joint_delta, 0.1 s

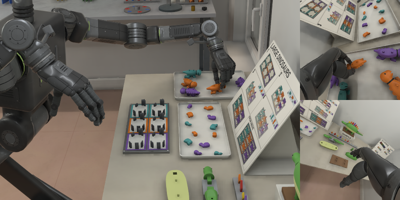R joints 105 90 -58 121 -87 94 -149, 357 -397 312, 0 0 -100, 100 0 0, 96, tips 15 -12 123, 21 106 124, 4 106 125, -13 107 122, -28 104 102. L joints 64 45 -38 51 86 -76 -57, 605 403 34, 0 0 -100, -65 76 0, 7, tips 15 -30 124, 16 -60 126, 6 -44 70, -10 -40 62, -21 -40 56. Torso joints 239. Base. Camera 779 -1266 827, -24 86 -46, 97 25 -4

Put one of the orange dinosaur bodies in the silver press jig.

L518506501517501472510493t501489497i502512496m500500497r500500497l500500499 B500500500
